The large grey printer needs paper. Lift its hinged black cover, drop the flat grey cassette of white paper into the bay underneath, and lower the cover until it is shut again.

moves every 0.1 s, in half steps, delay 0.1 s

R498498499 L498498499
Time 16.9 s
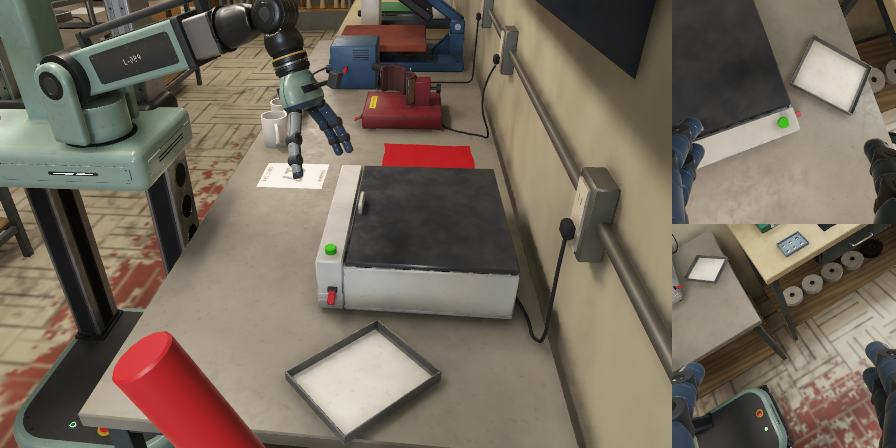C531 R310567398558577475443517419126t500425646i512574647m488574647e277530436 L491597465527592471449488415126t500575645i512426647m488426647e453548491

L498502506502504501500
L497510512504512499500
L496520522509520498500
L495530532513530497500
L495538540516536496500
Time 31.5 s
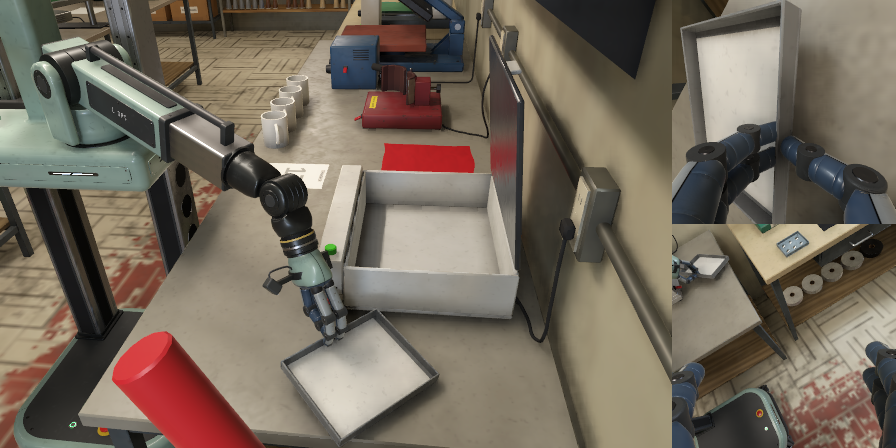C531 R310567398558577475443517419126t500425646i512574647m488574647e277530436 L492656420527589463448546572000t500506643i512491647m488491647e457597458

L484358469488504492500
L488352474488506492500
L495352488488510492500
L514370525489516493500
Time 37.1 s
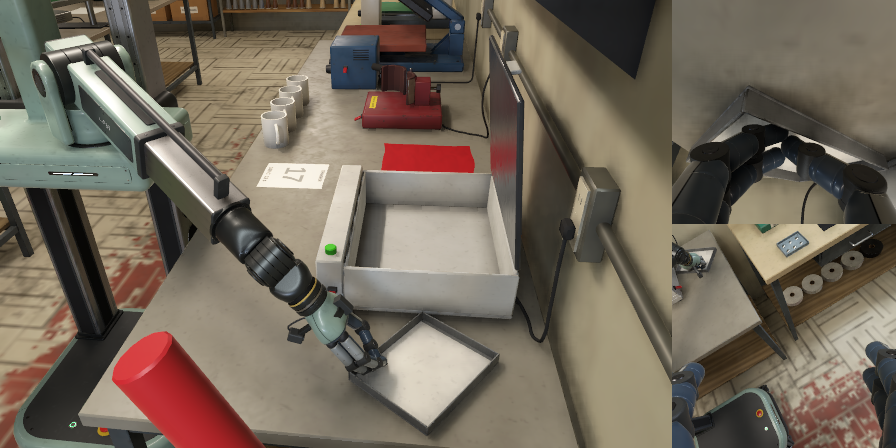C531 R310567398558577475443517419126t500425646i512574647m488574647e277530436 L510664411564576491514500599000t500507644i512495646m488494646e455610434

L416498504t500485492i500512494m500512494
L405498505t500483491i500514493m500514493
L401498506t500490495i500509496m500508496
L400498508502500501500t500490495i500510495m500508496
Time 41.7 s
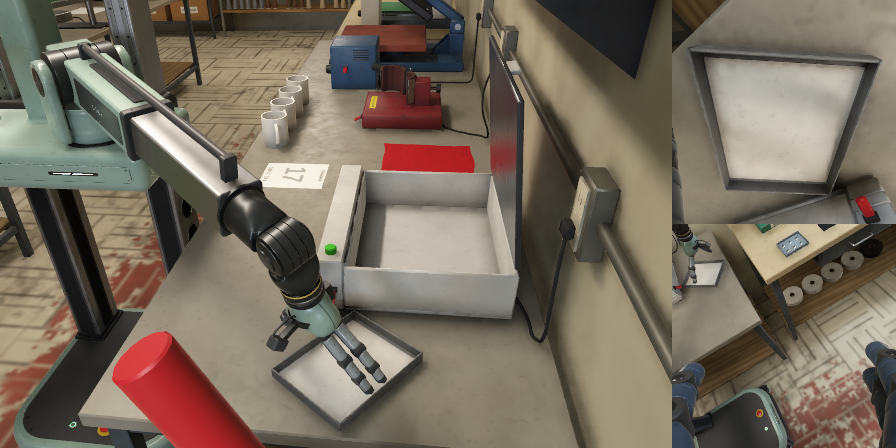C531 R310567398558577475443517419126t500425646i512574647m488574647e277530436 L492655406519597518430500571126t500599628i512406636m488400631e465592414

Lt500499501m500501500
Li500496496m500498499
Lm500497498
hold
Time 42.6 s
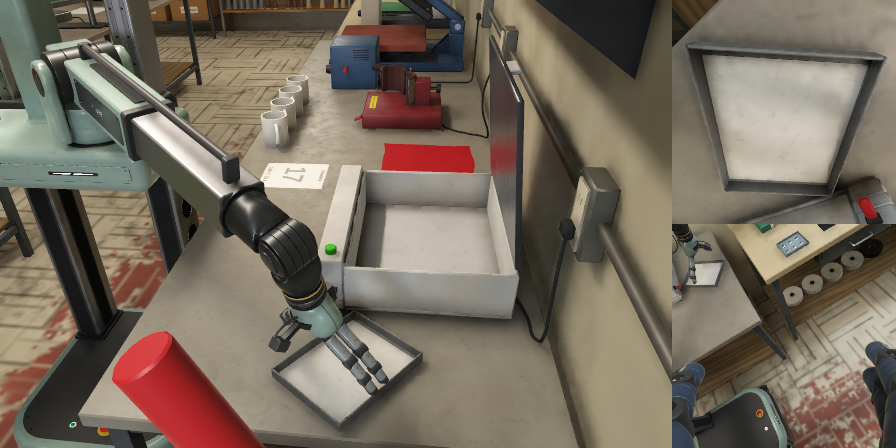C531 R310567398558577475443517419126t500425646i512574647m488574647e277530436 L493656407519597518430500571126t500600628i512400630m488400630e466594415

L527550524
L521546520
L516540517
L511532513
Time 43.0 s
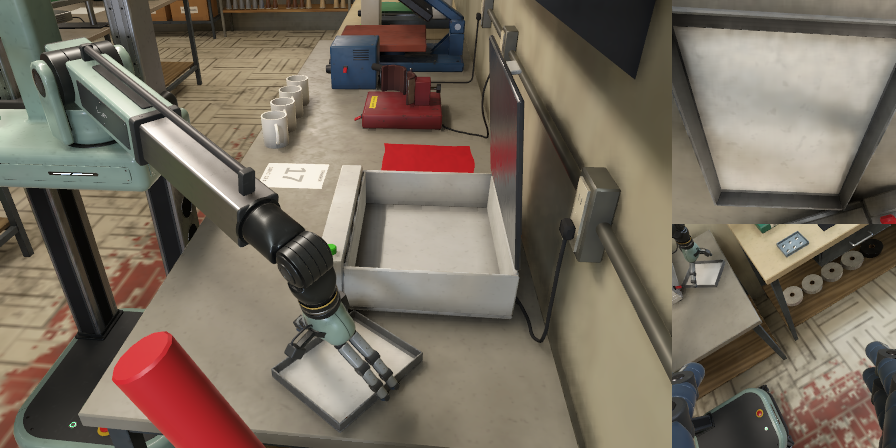C531 R310567398558577475443517419126t500425646i512574647m488574647e277530436 L498664411519597518430500572126t500600628i512400630m488400630e470600418

L508520508
hold
hold
hold
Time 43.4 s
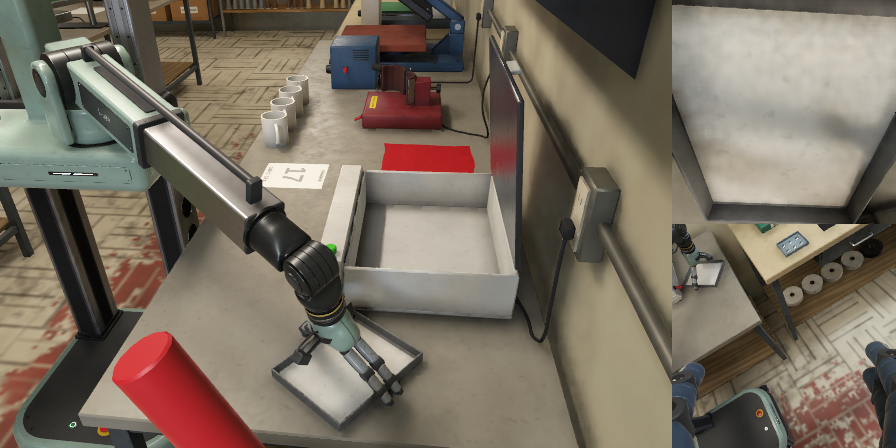C531 R310567398558577475443517419126t500425646i512574647m488574647e277530436 L500668412519597518430500572126t500600628i512400630m488400630e471604419

hold
Lt500488510i500512507m500513508
hold
Lt500487510i500512507m500512508
Lt500494504i500510506m500510506
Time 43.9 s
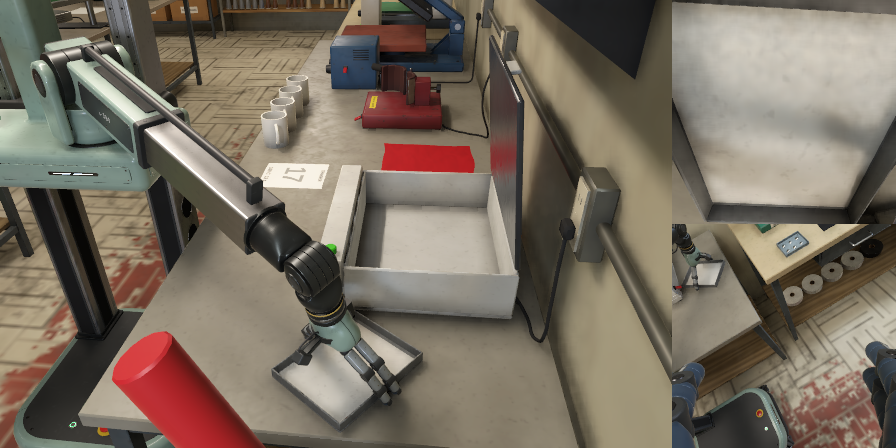C531 R310567398558577475443517419126t500425646i512574647m488574647e277530436 L500669412519597518430500572126t500595632i512405634m488405634e471604419

Lt500498501i500502501m500501501
Lt500489506i500508504m500508504
Lt500478510i500515507m500515506
Lt500471511i500521509m500521508
Lt500472511
Li500521509
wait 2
L497480495
L495458488
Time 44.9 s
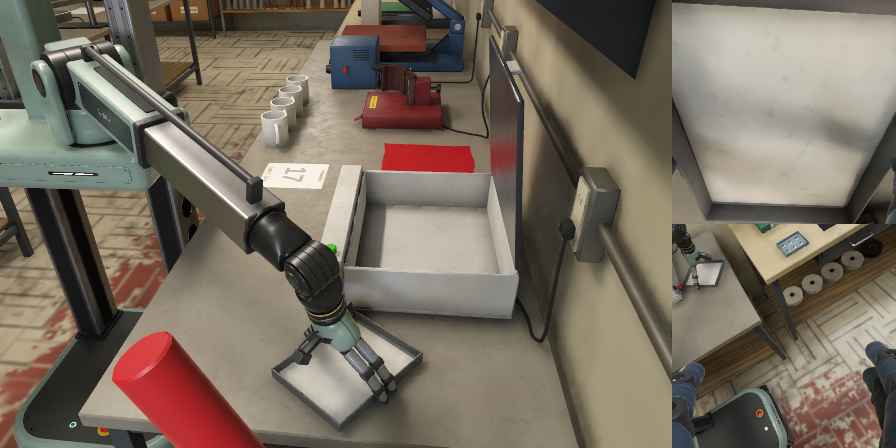C531 R310567398558577475443517419126t500425646i512574647m488574647e277530436 L500668412518597518430500572126t500587638i512412637m488413638e471604419

L491428481
L488406476
L485384471500502500500
L484370467
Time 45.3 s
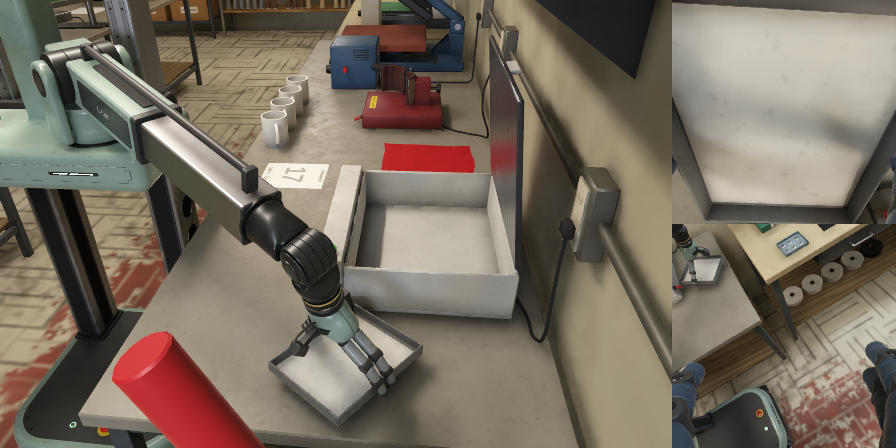C531 R310567398558577475443517419126t500425646i512574647m488574647e277530436 L499660410519597518430500572126t500587638i512412637m488413638e470597417

L486360469500506500500
L489358478500508500500t500474510m500521509
L506368508500516500500
L524384540500524500500
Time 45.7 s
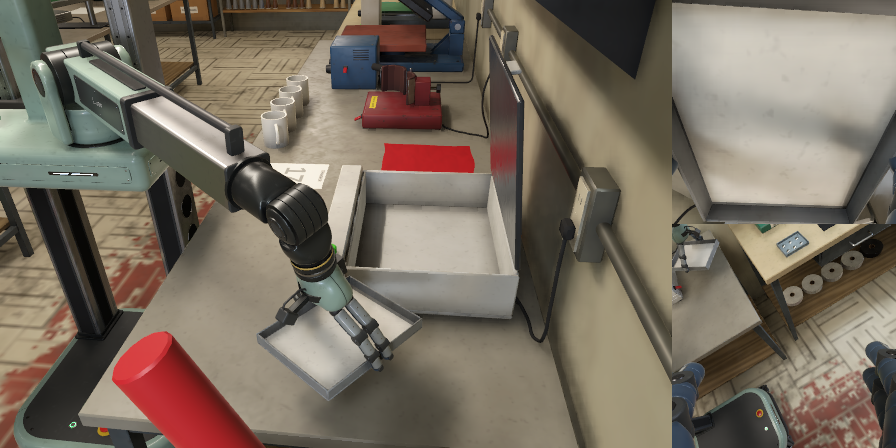C531 R310567398558577475443517419126t500425646i512574647m488574647e277530436 L497640405519597518432500573126t500587638i512412637m488413638e469580413

L545416577500530500500
L559448603500534500500
L565474617500536500500
L567488626500536500500
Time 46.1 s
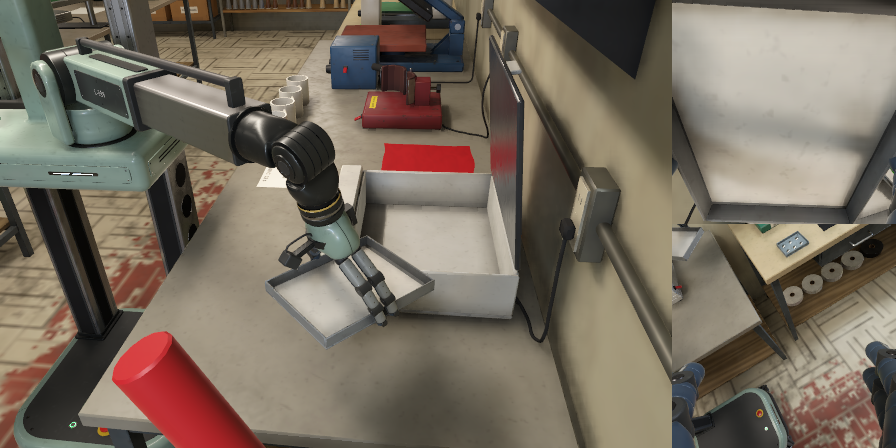C531 R310567398558577475443517419126t500425646i512574647m488574647e277530436 L502625414521597514443500582126t500587638i512412637m488413638e472567423

L569494627500536500500
L570496629500534500500
L571496627501534498500
L570496629501534498500
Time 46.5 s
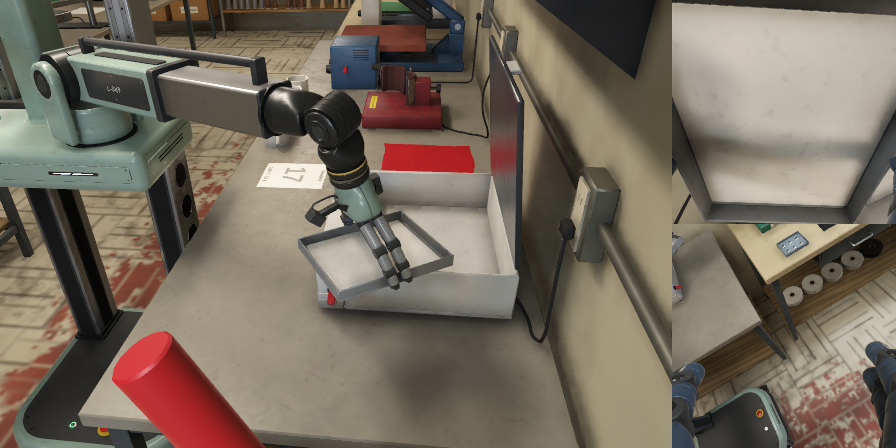C531 R310567398558577475443517419126t500425646i512574647m488574647e277530436 L513624434523597510461500592126t500587638i512412637m488413638e478566443

L569496627501536498500
L568496629502536499500
L569496627502536501500
L570496629502536501500
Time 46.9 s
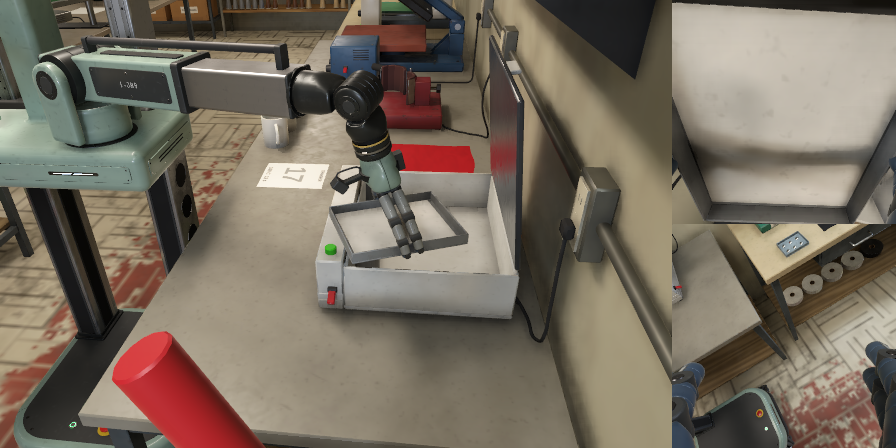C531 R310567398558577475443517419126t500425646i512574647m488574647e277530436 L524624454525597505479500598126t500587638i512412637m488413638e486566463

L567500624500534500500
L565506617501532498500
L558518605501528498500
L551528593501522498500
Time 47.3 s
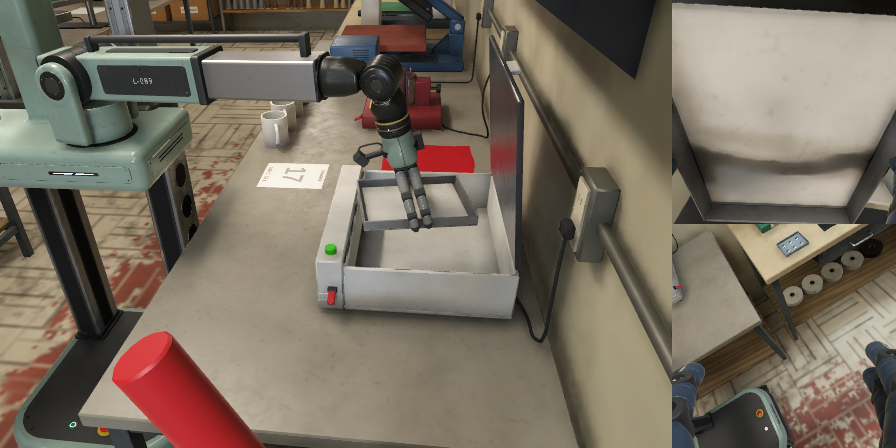C531 R310567398558577475443517419126t500425646i512574647m488574647e277530436 L534625474525597500498500600126t500587638i512412637m488413638e495567481

L541534578500518500500
L534538565500514500500
L527534551500512500500
L522528539t500475510i500522510m500522509
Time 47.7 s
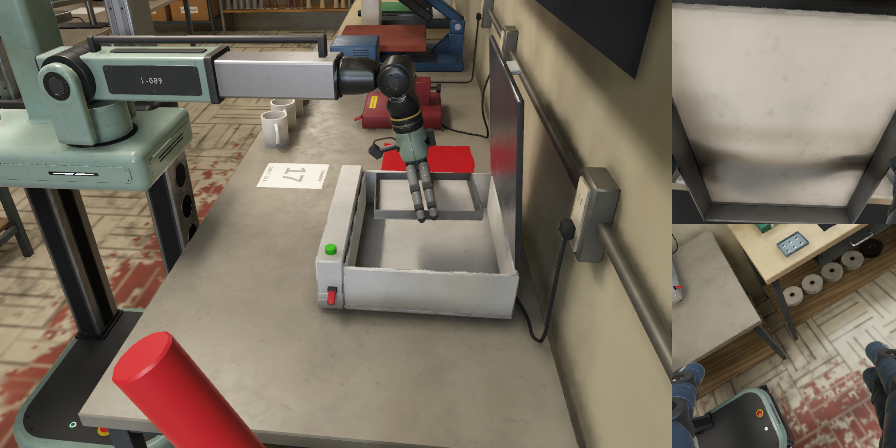C531 R311567398558577475443517419126t500425646i512574647m488574647e277530436 L542630487525597497510500600126t500587638i512412637m488413638e501571494

L513518527501506498500
hold
hold
L498496501500500500500
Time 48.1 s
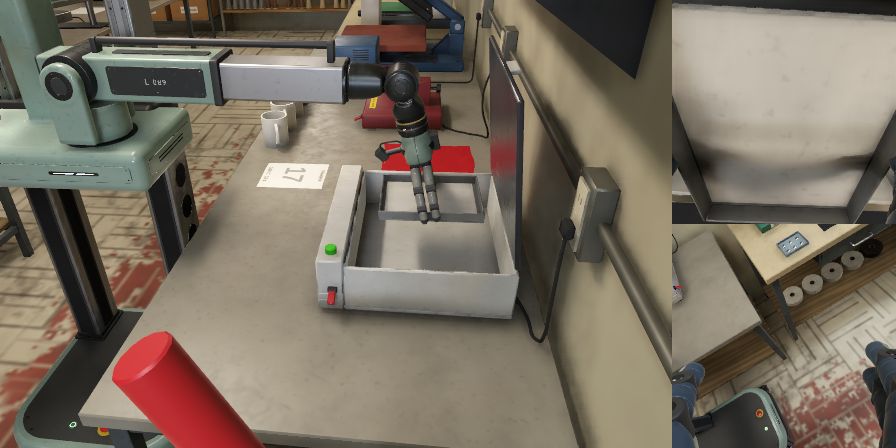C531 R311567398558577475443517419126t500425646i512574647m488574647e277530436 L544634492525597496514500599126t500587638i512412637m488413638e504575499

hold
hold
L498516499
L499540498
L499568498
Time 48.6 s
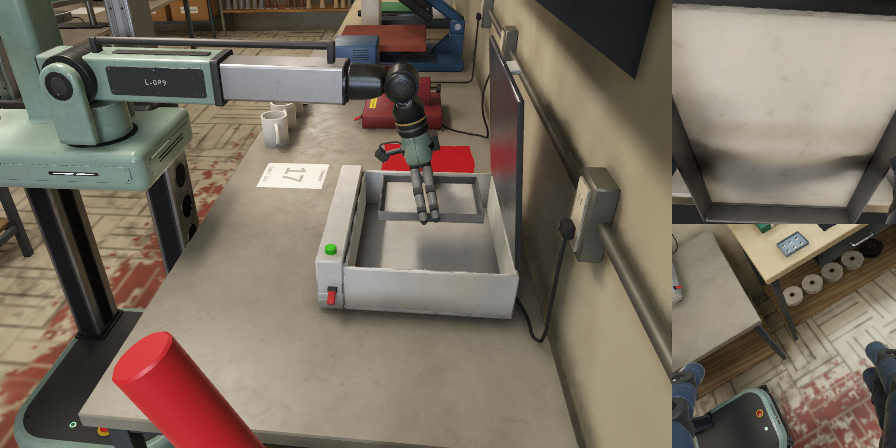C531 R310567398558577475443517419126t500425646i512574647m488574647e277530436 L544636493525597496514500599126t500587638i512412637m488413638e504575499

L499584498
L498590499
L498590499
L498582499
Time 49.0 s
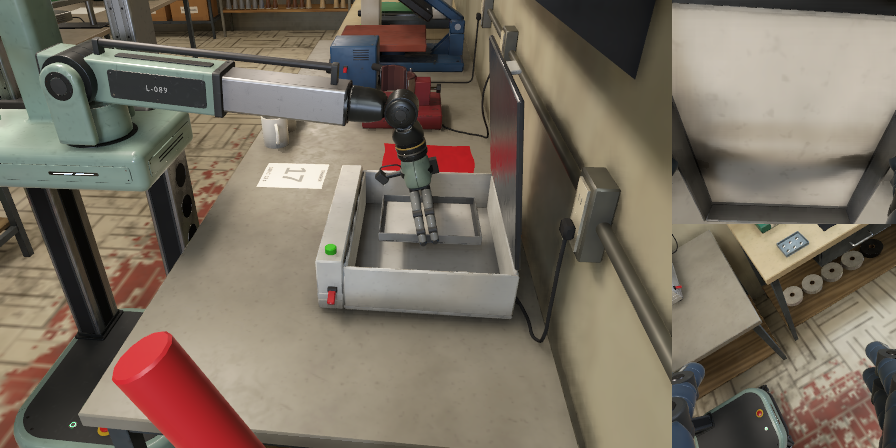C531 R311567398558577475443517419126t500425646i512574647m488574647e277530436 L545649492525597496514500599126t500587638i512412637m488413638e504585499

L498572499
L496560501
L498548501
L498536499
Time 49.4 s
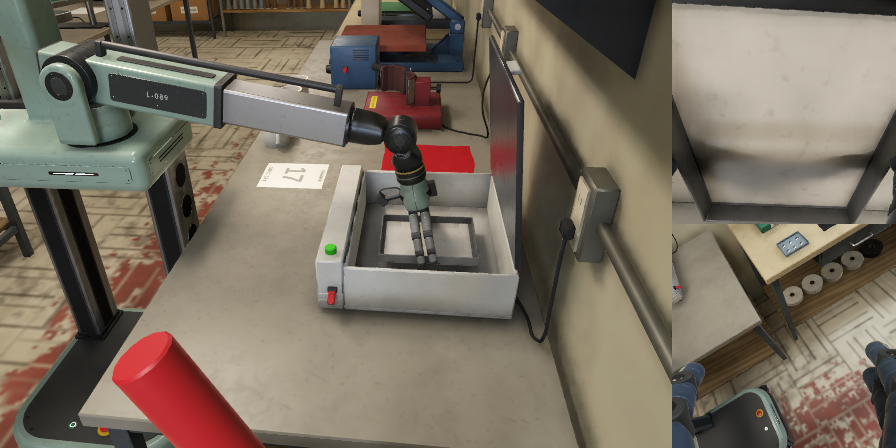C531 R311567398558577475443517419126t500425646i512574647m488574647e277530436 L544661492525597496514500599126t500587638i512412637m488413638e505596499

L498526499
hold
L498504499
hold
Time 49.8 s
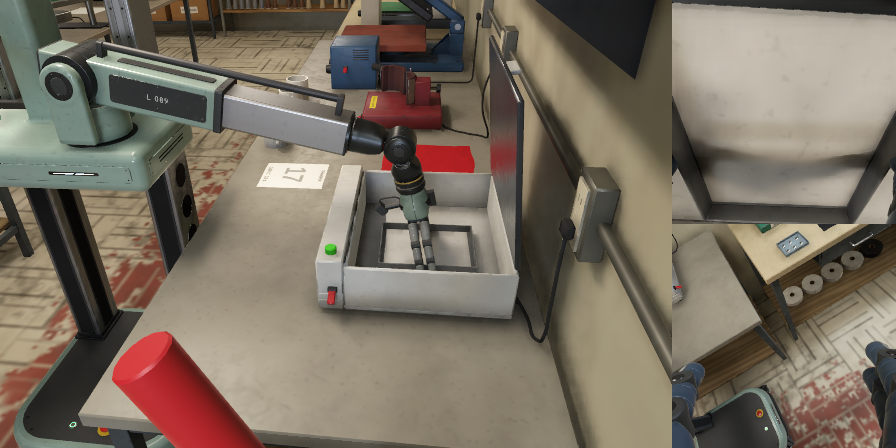C531 R311567398558577475443517419126t500425646i512574647m488574647e277530436 L544665492525597496514500599126t500587638i512412637m488413638e505601499

Lt500476510
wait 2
L498500499t500488506i500511506m500511506
Lt500499500i500499500m500499500
Lt500502498i500498498m500497498
Lt500504497i500496497m500496497
Lt500508493i500492495m500491494
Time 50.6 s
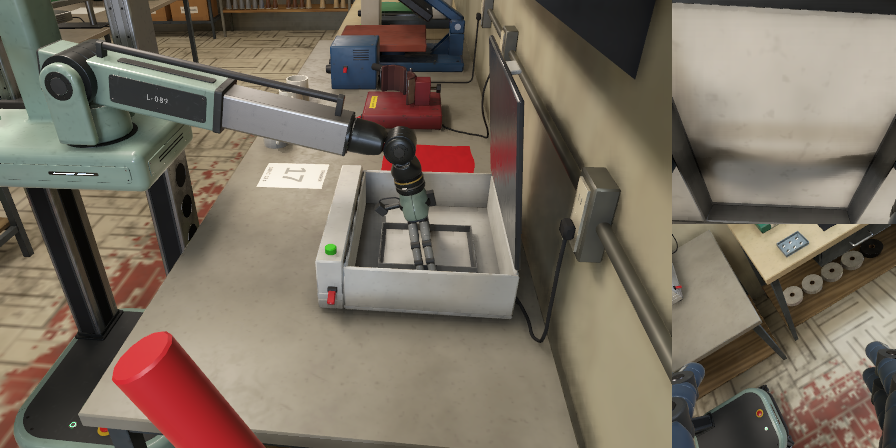C531 R310567398558577475443517419126t500425646i512574647m488574647e277530436 L544666492525597496514500599126t500590636i512409636m488411637e505601499

Lt500509492i500491494m500491494
Lt500506495i500495497m500494496
Lm500498499
L500484500
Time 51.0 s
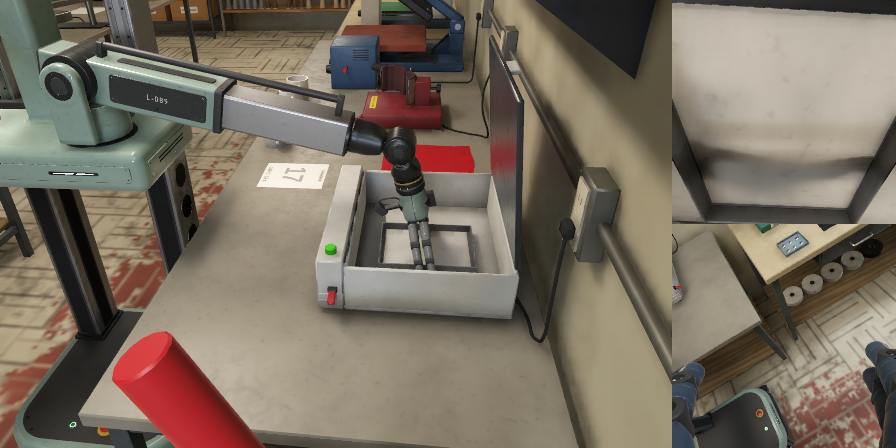C531 R310567398558577475443517419126t500425646i512574647m488574647e277530436 L544666492525597496514500599126t500598629i512403632m488403632e505601499

L500462500
L500436500
L498412499
L498402499
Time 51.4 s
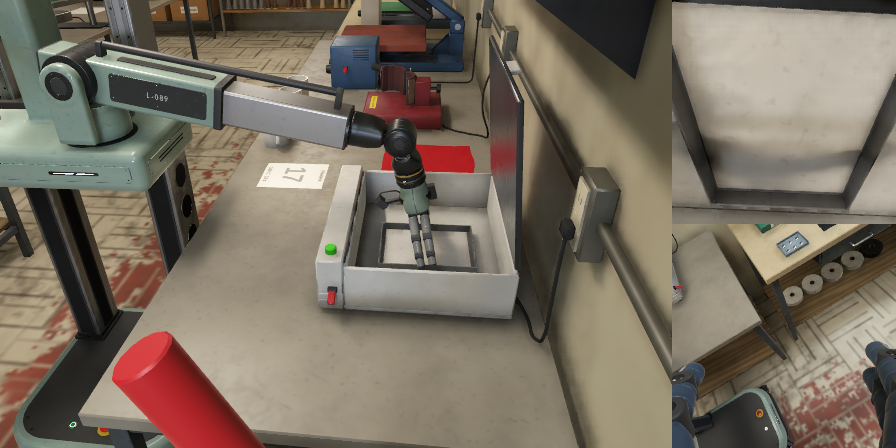C531 R310567398558577475443517419126t500425646i512574647m488574647e277530436 L545662492526597496514500599126t500598629i512403632m488402632e505598499

L498400499
L498410499
L498422499
L498440499
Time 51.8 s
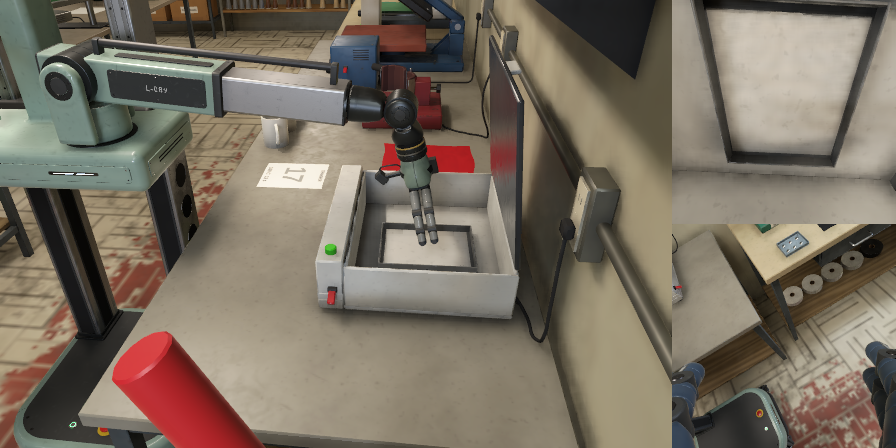C531 R310567398558577475443517419126t500425646i512574647m488574647e277530436 L544645492526597496514500599126t500598629i512403632m488402632e504585499

hold
hold
L500492500
hold
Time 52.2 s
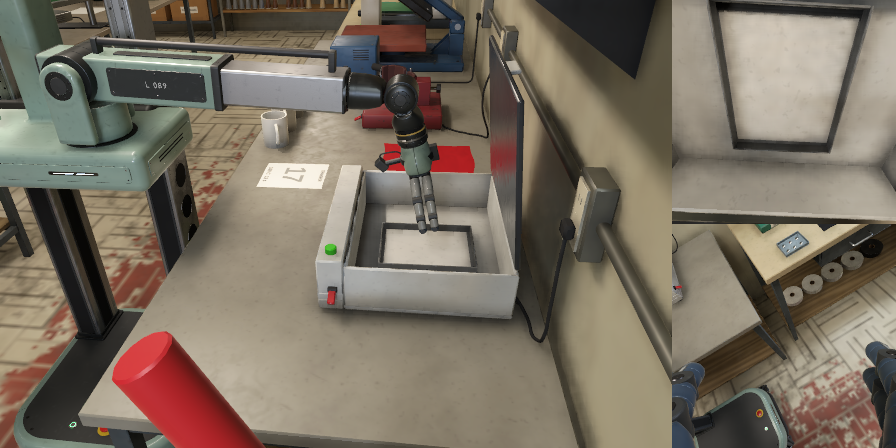C531 R310567398558577475443517419126t500425646i512574647m488574647e277530436 L544640492525597496514500599126t500598629i512403632m488402632e504579499

hold
hold
L498486499496494499500t500489509i500513508m500512508
L498472499492488498500
L498454501485478496500t500489509i500512508m500511507
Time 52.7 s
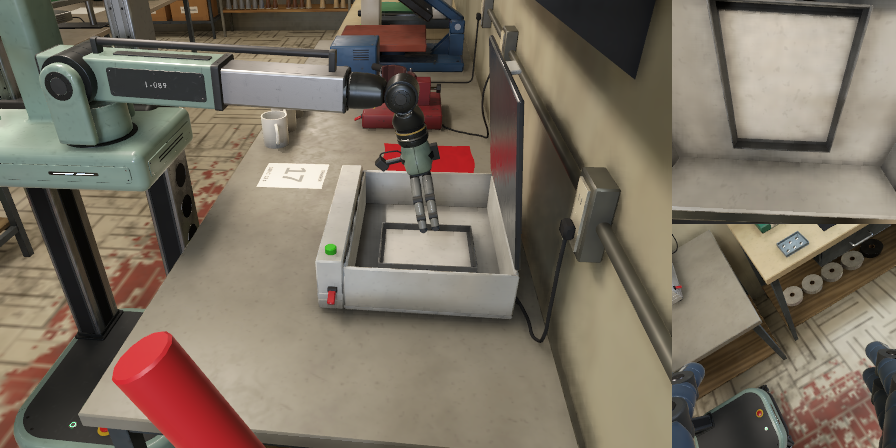C531 R310567398558577475443517419126t500425646i512574647m488574647e277530436 L545639492526597496513500599126t500597630i512404633m488404633e504579499

L496442501481472493500t500489508i500513508m500510506
L496430501477464492500t500489507i500511507m500513508
L496422501475460491500t500494504i500504503m500506504
L498418501474458491500t500494503i500504502m500507503
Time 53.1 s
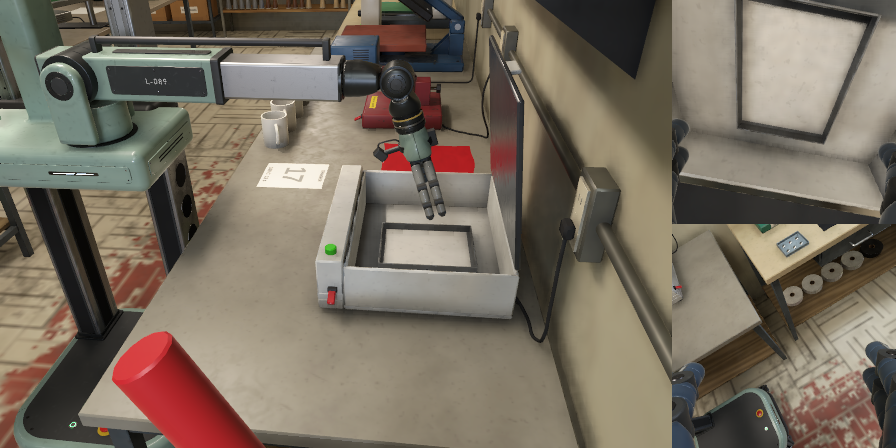C531 R310567398558577475443517419126t500425646i512574647m488574647e277530436 L544633492529596492503507600126t500584640i512418642m488416641e501573502

L498416501474458491500t500498501i500503502m500505502
L498416501472456490500t500497501i500504502m500504502
L496416501472456490500t500498502
L496416501471456492500t500496502i500505502m500506503
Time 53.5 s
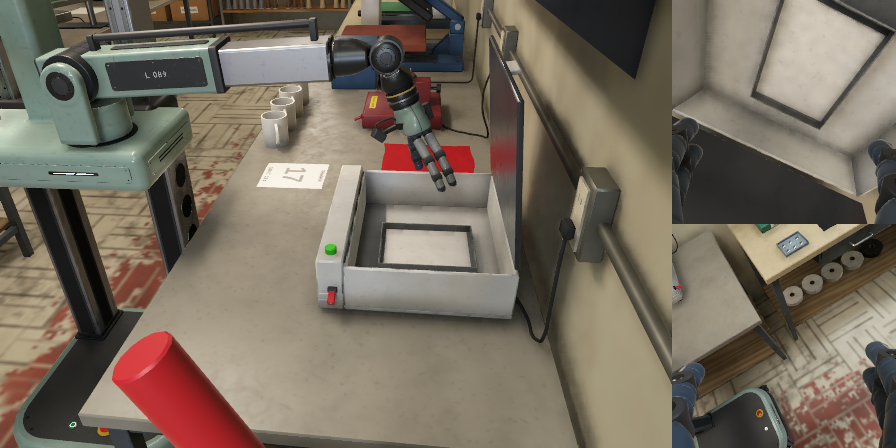C531 R310567398558577475443517419126t500425646i512574647m488574647e277530436 L544621492536592486481521596126t500578644i512424645m488425645e497564505

L496414499471458492500t500486505i500512504m500513505
L496416499474458491500t500499500i500499500m500499500
L496416499474458491500i500497499
L496416499474456491500m500493497
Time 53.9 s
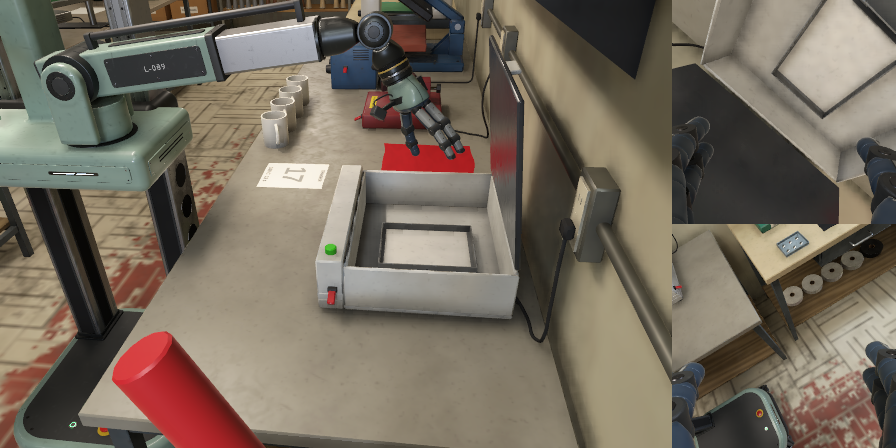C531 R310567398558577475443517419126t500425646i512574647m488574647e277530436 L544608493544588482461537584121t500570647i512431648m488432649e492556507

L496416499472456490500t500503499
L496414499472456490500
L498416499472456490500
L502418499474458491500
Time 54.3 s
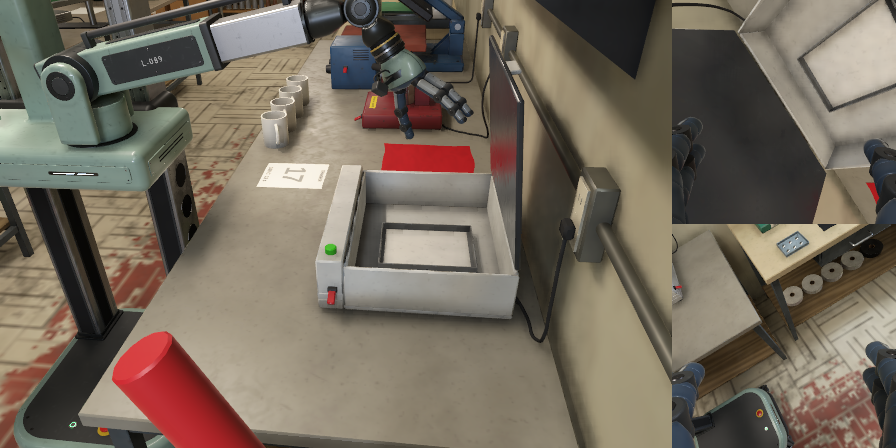C531 R310567398558577475443517419126t500425646i512574647m488574647e277530436 L544595492553583481445550567126t500575645i512426647m488426647e486548507

L509422498474458491500
L518430495474460491500
L527438493475460491500
L538450492477464492500
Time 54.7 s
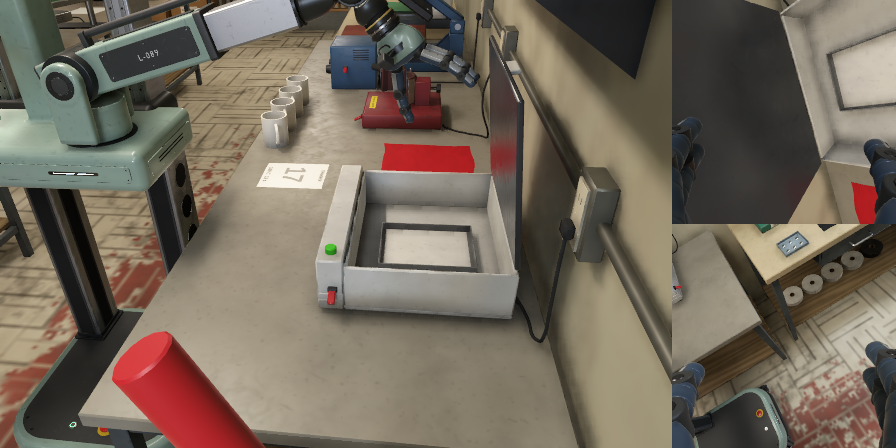C531 R310567398558577475443517419126t500425646i512574647m488574647e277530436 L546581492563576483434563541126t500575645i512426647m488426646e483541506

L546460490479468492500
L555472490483472493500
L557480489485476494500
L553488490489482495500
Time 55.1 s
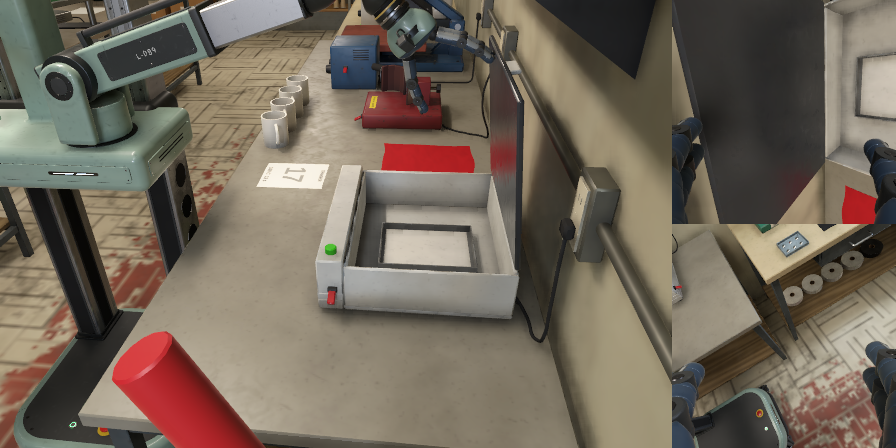C531 R310567398558577475443517419126t500425646i512574647m488574647e277530436 L551574491568572487431569523126t500575645i512426647m488426646e487537503

L544494491490486497500
L529496493
hold
hold
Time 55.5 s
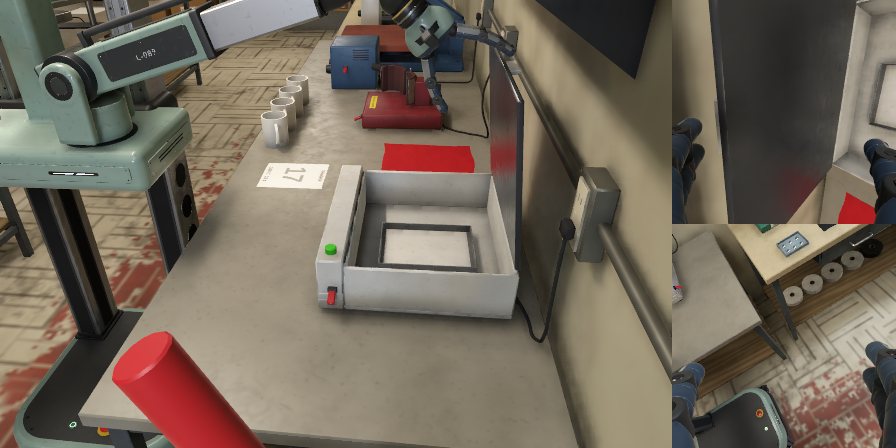C531 R310567398558577475443517419126t500425646i512574647m488574647e277530436 L560573490571570489431571511126t500575645i512426647m488426646e493537501

L500498500
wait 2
L498510499501500498500
L498522499
L496528501
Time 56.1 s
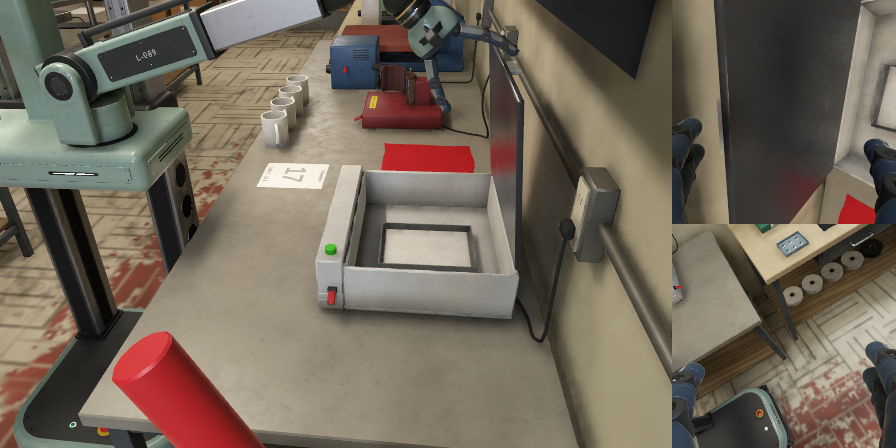C531 R310567398558577475443517419126t500425646i512574647m488574647e277530436 L561573490571570489431572510126t500575645i512426647m488426646e494537501

L492522500
L485514502
L479512502
L479520502
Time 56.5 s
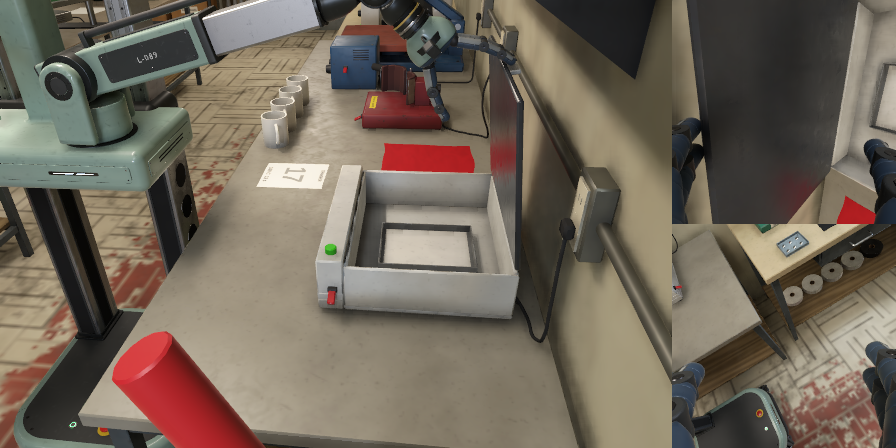C531 R310567398558577475443517419126t500425646i512574647m488574647e277530436 L561577490571569490432572510126t500575645i512426646m488426646e493541501

L481528503
L472528505
L459526507i500503501
L437528510503498503500i500506503m500506503
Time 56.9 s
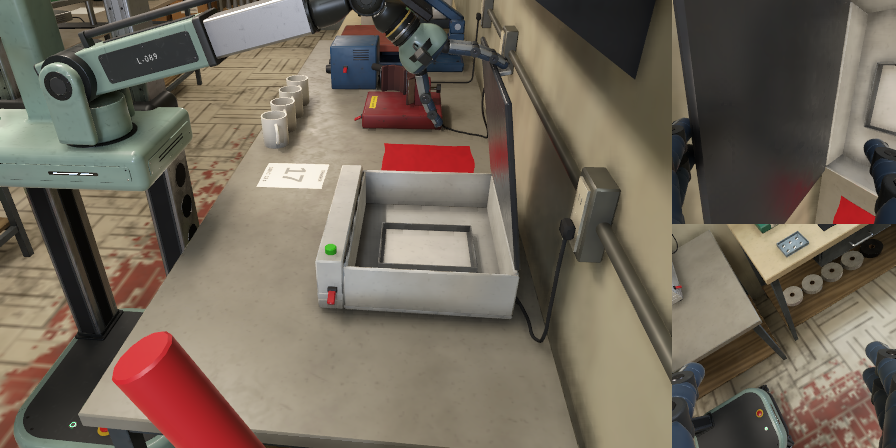C531 R310567398558577475443517419126t500425646i512574647m488574647e277530436 L557580491572568489432573510126t500575645i512421644m488421644e489544501

L417532515507496504500i500508504m500508504
L396542517514492502500i500510505m500510505
L379554519520486501500i500513505m500512505
L372566515527478501500i500514505m500513505
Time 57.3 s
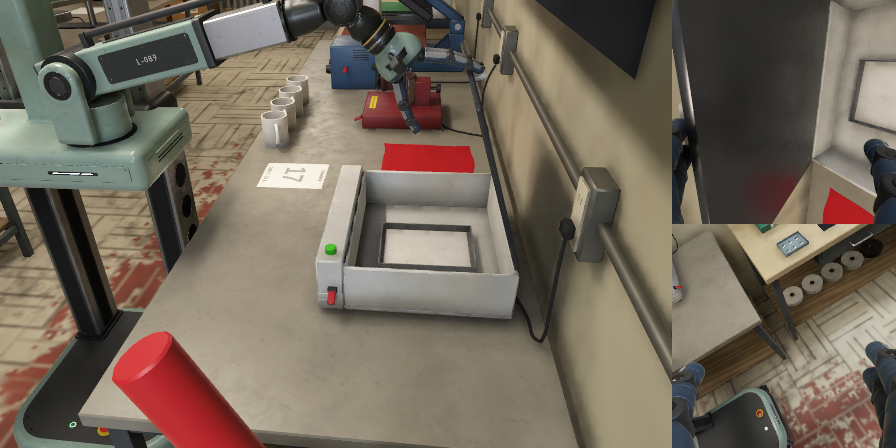C531 R310567398558577475443517419126t500425646i512574647m488574647e277530436 L546583492573568492433574511126t500575645i512419643m488419644e477548502

L373576511531470500500i500515505m500514505
L381582505533462501500i500516506m500513505
L390588499531458502500i500516506m500512504
L402592494525454501500i500517506
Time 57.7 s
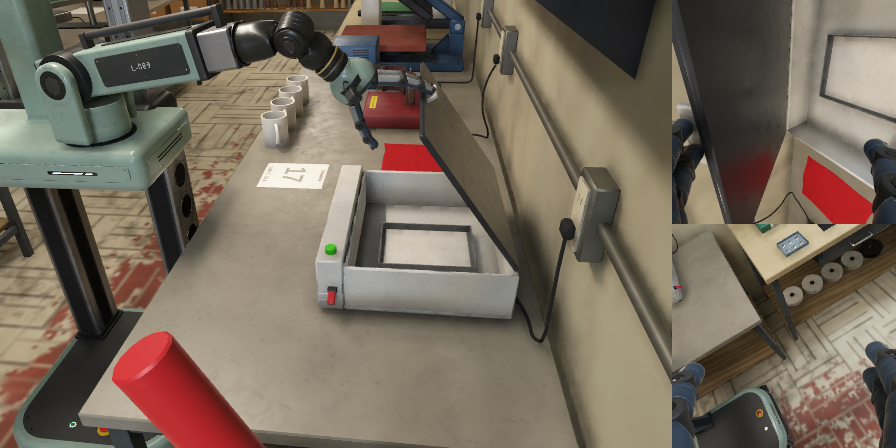C531 R310567398558577475443517419126t500425646i512574647m488574647e277530436 L525593495575565512434574512126t500575645i512421644m488427647e456558495

L412598488518452501500i500517506m500505502
L422606483512450501500i500516506
L431614479504448501500m500496499
L440620477496452501500m500493498
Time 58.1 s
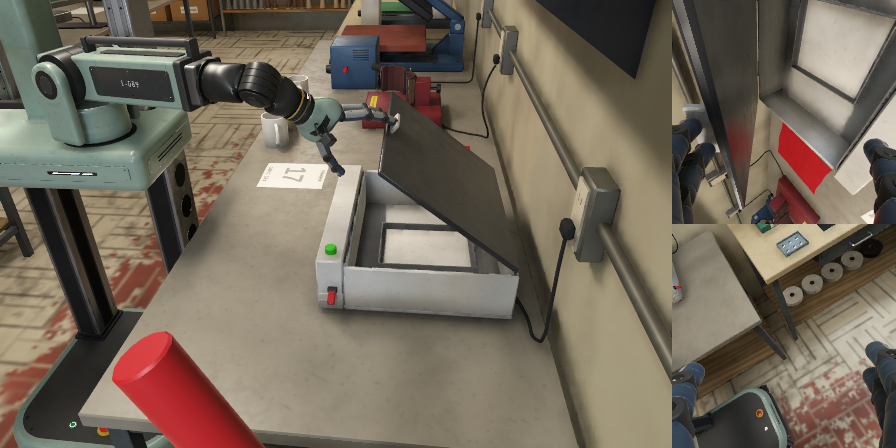C531 R310567398558577475443517419126t500425646i512574647m488574647e277530436 L509607494571561536434575502126t500575645i512428647m488434650e444571484

L451624476489456501500m500493497
L460620479483466502500i500505502m500495498
L470612479479476502500i500499501
L480600484477486502500i500494499
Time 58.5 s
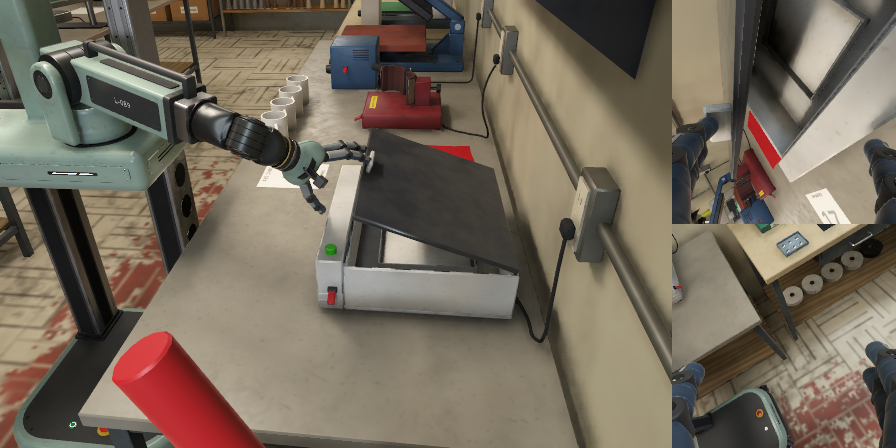C531 R310567398558577475443517419126t500425646i512574647m488574647e277530436 L499625491562560550439577482124t500575645i512439651m488428647e441584475

L485586486477494502500i500491498
L492570490481498501500i500489496
L496558491485500502500i500487496
L500544492489502501500i500487495
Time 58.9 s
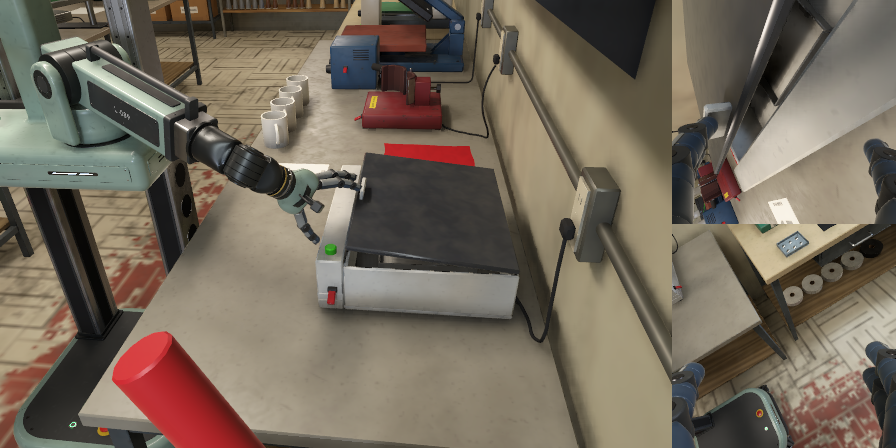C531 R310567398558577475443517419126t500425646i512574647m488574647e277530436 L495639490559565547442575469126t500575645i512436651m488426647e439593475

L502534492491502502500i500487495
L506526493493502502500i500488495
L505520495493502502500i500489495
L507516496i500490495
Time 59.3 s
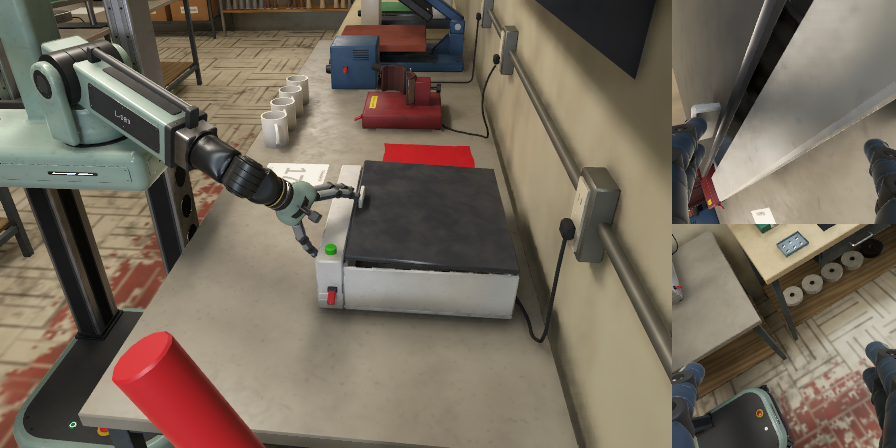C531 R310567398558577475443517419126t500425646i512574647m488574647e277530436 L494645489560567544443574464126t500575645i512429648m488426647e438597476

L507512496
L509512498497502503500i500492496
L509510498
L507510498497504503500
